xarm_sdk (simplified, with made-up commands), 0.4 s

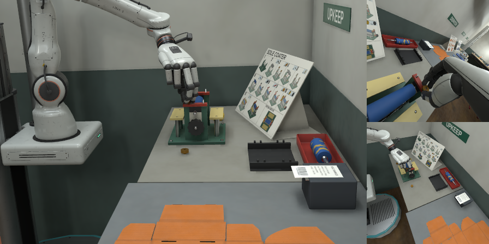R 546 -27 165, 6 -10 -99, 50 -86 11, 15, tips 21 49 176, 35 84 177, 9 85 177, -14 61 80, -31 59 72. Base. Camera 669 -1569 532, -9 96 -28, 100 8 -5
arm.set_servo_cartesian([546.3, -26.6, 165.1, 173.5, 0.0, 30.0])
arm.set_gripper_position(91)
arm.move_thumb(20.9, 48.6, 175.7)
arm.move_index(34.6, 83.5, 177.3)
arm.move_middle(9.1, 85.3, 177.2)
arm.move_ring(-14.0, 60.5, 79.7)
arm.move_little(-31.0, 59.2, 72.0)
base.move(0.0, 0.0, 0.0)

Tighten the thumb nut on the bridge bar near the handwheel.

arm.set_servo_cartesian([546.5, -29.0, 165.5, 173.4, 0.0, 29.4])
arm.set_gripper_position(129)
arm.move_thumb(21.5, 44.9, 175.3)
arm.move_index(34.2, 87.5, 177.4)
arm.move_middle(9.3, 88.4, 177.3)
arm.move_ring(-13.6, 60.7, 79.5)
arm.move_little(-32.0, 59.2, 72.0)
base.move(-0.1, 0.0, 0.0)
